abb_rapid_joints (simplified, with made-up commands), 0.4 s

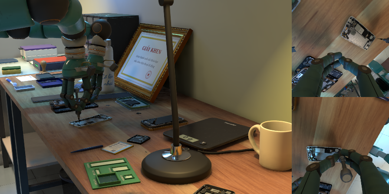R joints 117 57 -91 103 96 -75 -133, 505 -118 72, 0 0 -100, -93 -38 0, 4, tips 0 -11 145, 12 9 146, -12 12 145. L joints 108 27 -70 47 -81 95 -95, 581 20 57, -28 -12 -95, -70 -65 29, 0, tips 0 4 145, 12 -4 146, -12 -5 146. Torso joints 383. Base. Camera 172 -1256 391, 43 87 -25, 90 -45 -2
T_ROB_R: MoveAbsJ [116.9,57.5,-91.3,102.7,96.2,-74.9,-132.8], v10, fine, tool0;
T_ROB_R: g_MoveTo 3.8;
T_ROB_R: Set_thumb [0.0,-10.5,144.8];
T_ROB_R: Set_index [11.5,8.5,146.1];
T_ROB_R: Set_middle [-11.5,12.1,145.5];
T_ROB_L: MoveAbsJ [107.7,26.7,-70.0,46.5,-80.6,94.8,-94.9], v10, fine, tool0;
T_ROB_L: g_MoveTo 0.0;
T_ROB_L: Set_thumb [0.0,4.3,144.6];
T_ROB_L: Set_index [11.5,-3.9,146.2];
T_ROB_L: Set_middle [-11.5,-5.1,145.9];
Set_torso [382.8];
Set_base [0.0,0.0,0.0];

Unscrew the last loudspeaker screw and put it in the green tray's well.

T_ROB_R: MoveAbsJ [118.5,57.9,-92.5,103.8,96.9,-74.4,-84.5], v20, fine, tool0;
T_ROB_R: g_MoveTo 0.0;
T_ROB_R: Set_thumb [0.0,9.0,134.8];
T_ROB_R: Set_index [11.5,-1.5,142.1];
T_ROB_R: Set_middle [-11.5,-8.4,135.4];
T_ROB_L: MoveAbsJ [108.2,27.2,-69.9,47.3,-80.5,95.1,-94.4], v10, fine, tool0;
T_ROB_L: Set_thumb [0.0,2.7,144.0];
T_ROB_L: Set_index [11.5,-2.6,145.5];
T_ROB_L: Set_middle [-11.5,-4.1,145.5];
Set_torso [379.5];
Set_base [0.2,0.0,0.0];
